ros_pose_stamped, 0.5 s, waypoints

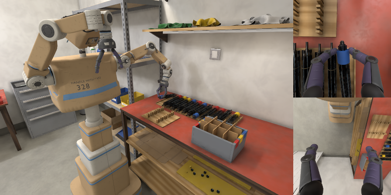R 283 34 1269, 0 0 -100, 0 100 0, 126, tips 0 -74 146, 0 74 147. L 119 593 889, 5 -45 -89, -100 -4 -4, 26, tips 0 24 145, 0 -19 146. Base. Camera 1049 -389 1447, -69 61 -39, 67 74 -4
right_pose: {position: {x: 0.2826, y: 0.0338, z: 1.2687}, orientation: {x: 0.000, y: -1.000, z: 0.001, w: 0.001}}
right_gripper: {position: 0.1261}
right_thumb: {thumb_x: 0.0000, thumb_y: -0.0744, thumb_z: 0.1461}
right_index: {index_x: 0.0000, index_y: 0.0736, index_z: 0.1467}
left_pose: {position: {x: 0.1191, y: 0.5931, z: 0.8890}, orientation: {x: 0.699, y: -0.676, z: 0.181, w: 0.149}}
left_gripper: {position: 0.0260}
left_thumb: {thumb_x: 0.0000, thumb_y: 0.0237, thumb_z: 0.1448}
left_index: {index_x: 0.0000, index_y: -0.0189, index_z: 0.1456}
base: {forward: 0.0000, left: 0.0000, turn_left: 0.000}

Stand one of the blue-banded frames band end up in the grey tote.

right_pose: {position: {x: 0.2824, y: 0.0335, z: 1.2687}, orientation: {x: 0.000, y: -1.000, z: 0.001, w: 0.001}}
left_pose: {position: {x: 0.1181, y: 0.5846, z: 1.0666}, orientation: {x: 0.661, y: -0.653, z: 0.265, w: 0.257}}
left_gripper: {position: 0.0110}
left_thumb: {thumb_x: 0.0000, thumb_y: -0.0001, thumb_z: 0.1347}
left_index: {index_x: 0.0000, index_y: 0.0172, index_z: 0.1256}
base: {forward: 0.0001, left: 0.0000, turn_left: 0.000}
